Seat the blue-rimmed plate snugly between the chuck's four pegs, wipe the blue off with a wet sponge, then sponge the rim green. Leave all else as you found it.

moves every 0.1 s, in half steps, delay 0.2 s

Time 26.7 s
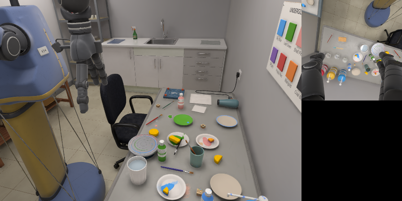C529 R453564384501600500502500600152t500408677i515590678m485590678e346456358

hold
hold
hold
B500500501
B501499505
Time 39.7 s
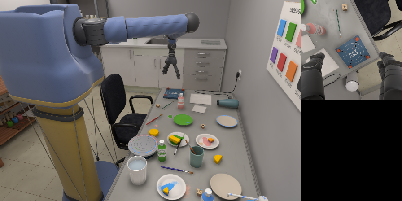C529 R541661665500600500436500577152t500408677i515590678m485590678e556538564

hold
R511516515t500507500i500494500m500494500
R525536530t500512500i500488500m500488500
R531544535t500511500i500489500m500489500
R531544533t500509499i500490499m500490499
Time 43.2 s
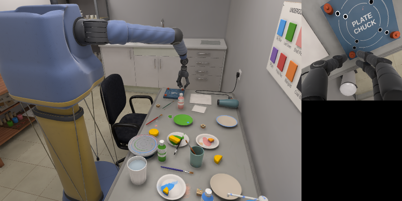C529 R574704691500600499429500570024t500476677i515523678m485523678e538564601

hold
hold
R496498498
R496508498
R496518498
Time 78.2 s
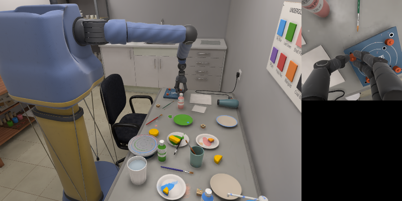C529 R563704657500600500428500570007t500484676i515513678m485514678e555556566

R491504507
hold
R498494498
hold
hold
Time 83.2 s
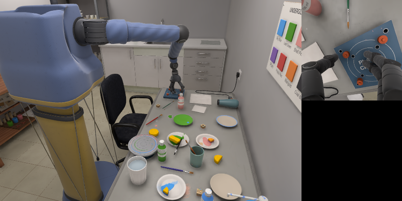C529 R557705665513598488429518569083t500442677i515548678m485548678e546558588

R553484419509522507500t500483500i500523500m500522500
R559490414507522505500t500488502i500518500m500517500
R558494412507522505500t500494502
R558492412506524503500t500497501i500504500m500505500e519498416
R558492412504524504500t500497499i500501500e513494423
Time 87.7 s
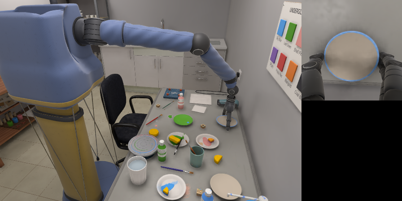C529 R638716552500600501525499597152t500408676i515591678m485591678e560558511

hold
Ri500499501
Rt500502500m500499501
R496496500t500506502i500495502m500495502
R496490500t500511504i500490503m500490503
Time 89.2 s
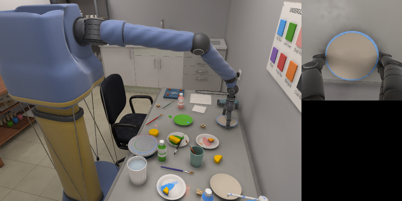C529 R638715552500600500525500597146t500416679i515584680m485584680e560558511

Rt500512503
hold
hold
R498494498
hold
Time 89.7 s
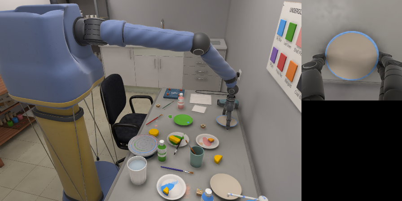C529 R638715552500600500525500597145t500416679i515583680m485584680e560558511

R498494498
R498494498
hold
hold
R478462526
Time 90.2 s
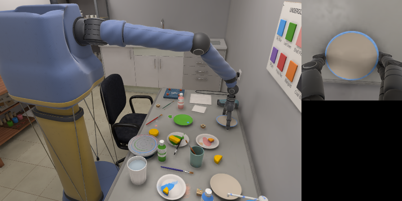C529 R638715552500600500525500597145t500416679i515583680m485584680e560558511

R461432554
R452416567
R452418567
R450428569
R447438577
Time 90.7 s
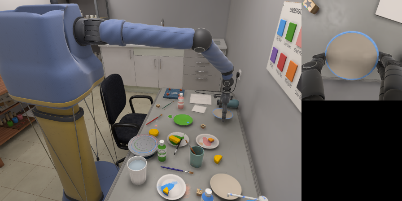C529 R631702563500600500525500597145t500416679i515583680m485584680e560552505

R443450583
R441460586
R439468586e508498543
R438474588e509498551
R436478590500500500500e507500556
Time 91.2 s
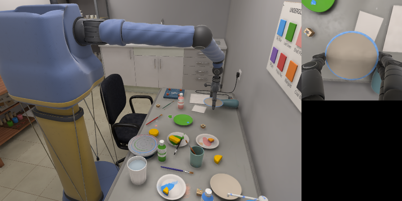C529 R616689584500600500525500597145t500416679i515583680m485584680e560549505

R437482586
R438482588
R437480586
R438478588
R438480590
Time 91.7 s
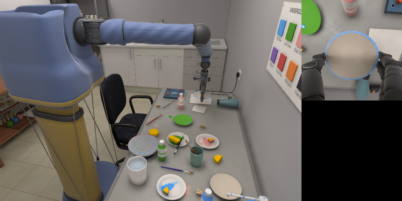C529 R600684608500600500525500597145t500416679i515583680m485584680e561548516

R440484588e501502576
R438488588t500513503m500491502e499502580
R438494588e495508579
R437504586e494514587
R439514586e490518589
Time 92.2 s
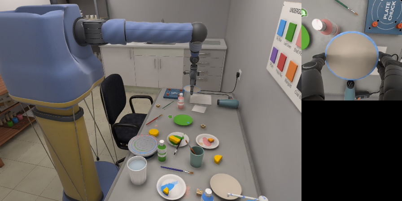C529 R583681632500600500525500597145t500416679i515583680m485584680e561548534

R437522586e486522590
R439526584
R441532584
R441532584
R443532579
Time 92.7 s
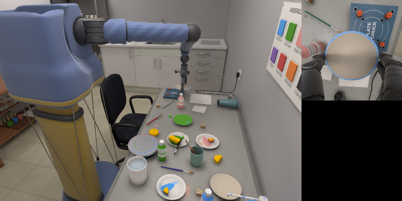C529 R567688656500600500525500597145t500416679i515583679m485584679e558552556

R443532579e468530589
R446536573e466530585
R464536551e471530561
R482534520e481528536
R494520503
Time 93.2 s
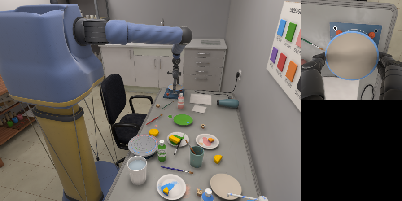C529 R552698677500600499525501597145t500416679i515583679m485584679e550560579

hold
hold
hold
hold
hold
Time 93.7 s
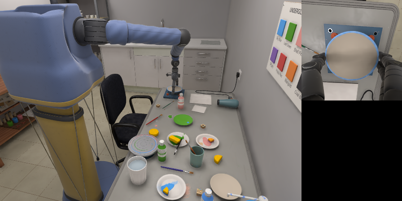C529 R551703678500600500525500597145t500416679i515583679m485584679e548563583

R496506498
R496514496
R496516496
R496514498
R496514498
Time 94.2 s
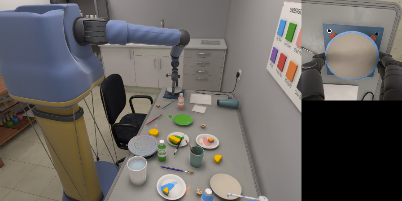C529 R551705678500600500525500597145t500416679i515583679m485584679e547564583

R498512498
R498506500
R498498500
hold
hold
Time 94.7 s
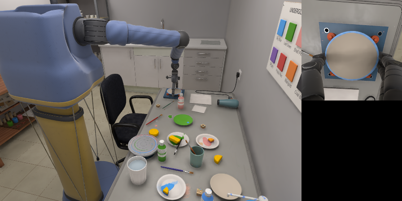C529 R551710678500600500525500597145t500416679i515583679m485584679e546567584

R498496498t500509502i500493502m500493502
Rt500503501i500498501m500498501
Rt500499500i500501500m500501500
Rt500498500i500502500m500502500
Rt500497500i500502500m500503500
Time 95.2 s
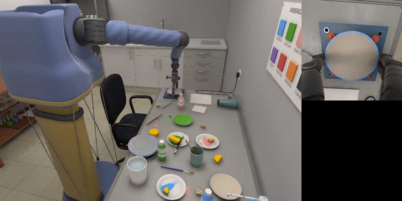C529 R551710678500600500525500597147t500415678i515584679m485585679e546567584

hold
Ri500501500
Rt500498500i500502500m500501500
Rt500497499i500503499m500502499
hold
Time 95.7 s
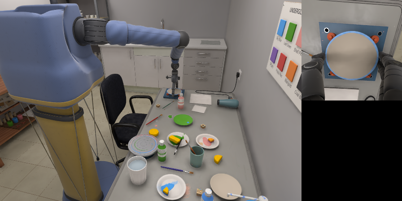C529 R551709678500600500525500597152t500411678i515587679m485588679e547567584

hold
hold
Ri500501500
R496494498
R496490498
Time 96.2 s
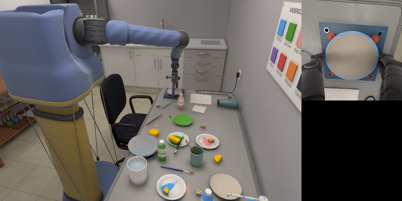C529 R551709678500600500525500597152t500409677i515590678m485590678e546567584

R498486500
R500480500
R498474498
R498472498
R498480498
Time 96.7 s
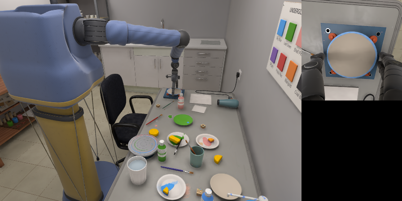C529 R551707678500600500525500597152t500409677i515591678m485590678e547566584

hold
hold
hold
hold
R500466480500498500500t500504500i500496500m500496500
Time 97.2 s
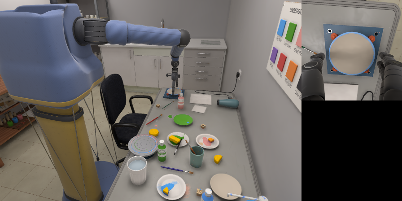C529 R551704678500600500525500597152t500409677i515591678m485590678e548564583

R504436459500494500500t500511500i500488500m500488500e523462462
R509422439500492500500m500488500
R509424425500490500500t500509499i500490499m500489499
R513426421498488500500t500507499i500490499m500489499
R513428423498488502500t500506500i500489500m500489500
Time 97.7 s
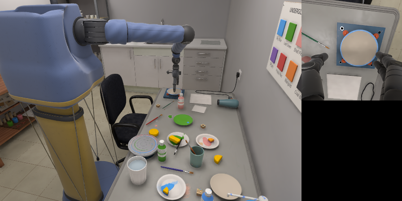C529 R552692668500600500520500598136t500419677i515579679m485578678e553557573

R511432419498488502500t500506500i500488500m500488500
R512436415498488500500t500507500i500488500m500487500e517468416
R514446410498488500500t500508500i500488500m500488500
R515456404498486500500t500508499i500488500m500488500
R515472396498486502500t500509499i500488500m500488500
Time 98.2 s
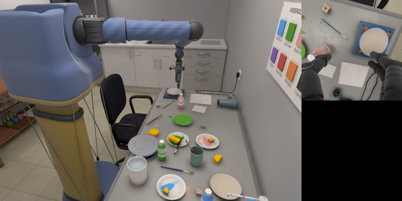C529 R557674647500600500509500600107t500430677i515561678m485559678e560547548

R517480396500488502500t500509500i500488500m500488500
R515490394500488500500t500510500i500488500m500488500
R515496394498488500500t500510500i500489500m500495500
R517496394498488500500t500510500i500495500m500495500
R517496396498488500500t500512500i500496500
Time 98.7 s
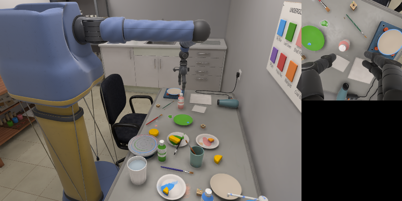C529 R562669619500600501497499600075t500444677i515543678m485541678e562544520

R515496396500488500500t500512500m500497500e485506403
R515496396500490500500t500505499i500493499m500495499e479508401
R517496394500488500500t500502500i500499500m500499500e475506402
R517496394498488502500t500505500i500497500m500496500e470498408
R515498396498488502500t500513498i500492499m500492499e468500413
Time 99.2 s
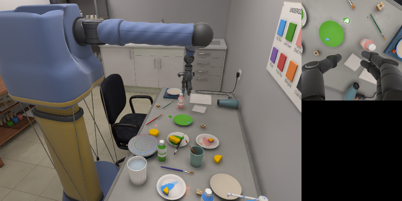C529 R567669591500600500486500599055t500459676i515535678m485536678e558544492

R515496398500488500500t500501500i500502500m500501500e464502411
R515496396500488500500e462502413
R517496394500488500500e461502419
R515498394498488500500
R515498396500490498500
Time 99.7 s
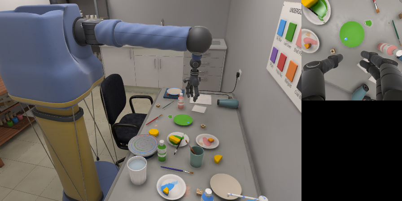C529 R573669562500600500474500597051t500462676i515536678m485536678e549544466

R515500396500490498500e453496426
R517504396500488500500e454498432
R517512396500488500500e456496440
R515518398498488500500e461494451
R515526400498488500500e464496457
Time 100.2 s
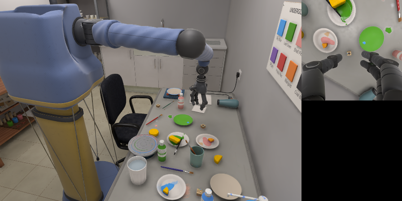C529 R578670534500600500464499593053t500461676i515537678m485537678e536543444

R515532404500488500500
R513538402500488498500
R515536404500488498500
R513538404500488498500e476502474
R514538408500488498500e480506476
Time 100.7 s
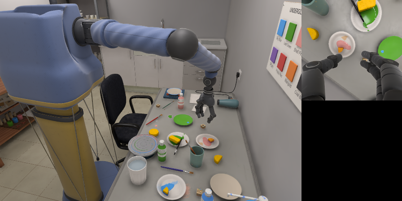C529 R583679507500600500453500588053t500461676i515537678m485537678e526541432

R515540404500488500500
R515538404500488500500e489502489
R513538404500488498500e489504487
R513538404500488498500e493506491
R514538406500488498500e500506498
